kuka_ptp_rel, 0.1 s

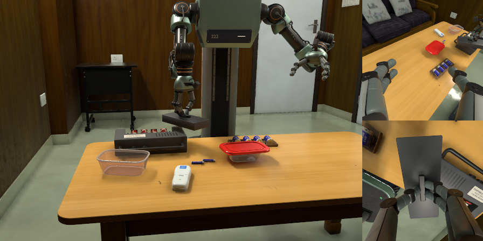R joints 31 4 81 3 -111 52, 566 -262 139, 0 0 -100, 61 -79 0, 6, tips 0 -12 145, 12 11 147, -12 11 146. L joints 2 42 121 64 -60 71, 541 237 283, 63 -53 -56, -64 -77 0, 106, tips 0 62 145, 12 -61 147, -12 -61 147. Torso joints 442. Base. Camera 1810 -360 420, -97 7 -24, 7 100 0

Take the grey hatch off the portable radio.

R: PTP_REL {A1 0.21, A2 -2.53, A3 -0.99, A4 -2.41, A5 0.69, A6 8.64}
R: GRIP(0.0)
L: GRIP(106.3)
